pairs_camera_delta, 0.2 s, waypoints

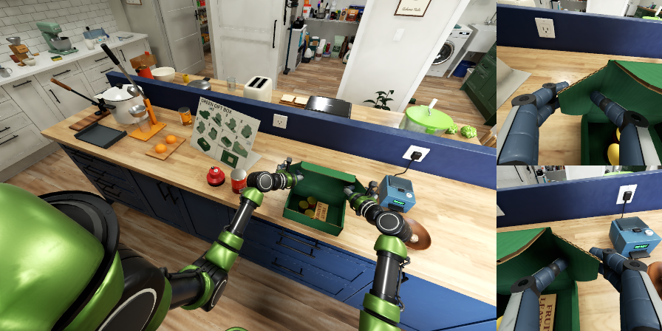R 438 98 800, 38 -26 89, 91 30 -30, 31, tips 0 -24 146, 12 23 146, -12 25 147. L 188 21 881, 37 -25 89, 91 30 -29, 32, tips 0 25 146, 12 -23 147, -12 -25 147. Base. Head 25 45. Camera 1718, 0 -71 -71

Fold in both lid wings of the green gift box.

R: position x=-17 y=+4 z=-6 rotation rx=-2.1 ry=+4.1 rz=+5.9 grip=-1 thumb thumb_x=+0 thumb_y=+1 thumb_z=+0 index index_x=+0 index_y=+0 index_z=+0 middle middle_x=+0 middle_y=-2 middle_z=+0 | L: position x=+6 y=+10 z=-14 rotation rx=-2.1 ry=-7.4 rz=-7.3 grip=-3 thumb thumb_x=+0 thumb_y=-1 thumb_z=-1 index index_x=+0 index_y=+0 index_z=-1 middle middle_x=+0 middle_y=+3 middle_z=-1 | base forward=+0 left=+0 turn_left=+0.0 | head pan=-0.1 tilt=+0.0
